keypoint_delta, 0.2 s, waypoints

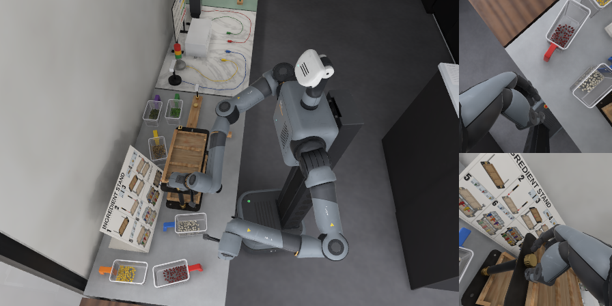R -169 1232 616, 1 95 30, -96 -8 27, 22, tips 17 20 123, 26 73 125, 6 44 75, -13 40 67. L 41 1251 380, 6 65 76, 6 -76 65, 23, tips 16 -27 124, 25 -67 124, 6 -67 125, -13 -40 67. Base. Camera 1462, 4 84 55, 100 -5 0

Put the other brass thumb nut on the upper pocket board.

R500485498503501500495500502t500498500i500502500m500500500r500500499 L500500500t500500500i500500500m500500500r500500500 B500500500
